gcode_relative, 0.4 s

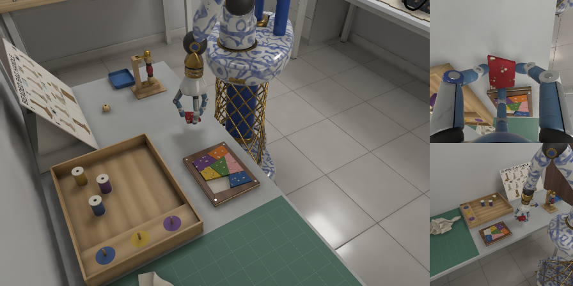R 422 -77 73, 17 -3 -99, 2 100 -3, 53, tips 0 -33 147, 31 18 146, -29 18 146. Base. Camera 1263 219 808, -69 -18 -70, -25 97 0

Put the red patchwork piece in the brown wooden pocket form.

G91 G1 X17.7 Y12.6 Z4.7 A1.5 B-7.9 C-6.9 S38.1
M100 (middle) -1.1 -1.0 0.8
